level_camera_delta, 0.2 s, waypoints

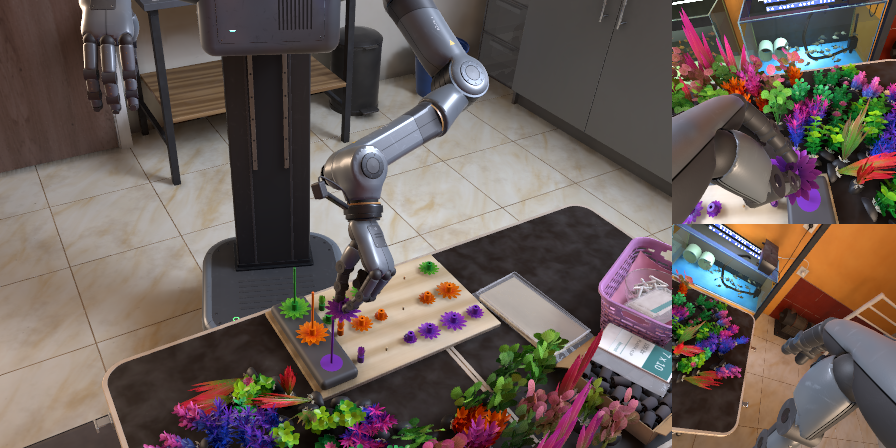R -291 414 883, 0 100 0, 15 0 -99, 96, tips 17 -13 122, 29 106 123, 6 107 125, -18 107 121. L 39 754 799, -41 89 -22, -68 -14 72, 1, tips 16 -34 124, 24 -58 125, 6 -44 68, -13 -41 61. Camera 929, 2 60 80, 100 -3 0

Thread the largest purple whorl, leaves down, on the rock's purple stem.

R499500499500500500500 L486504493500500500499t502495499i500505499m500500500r500500500
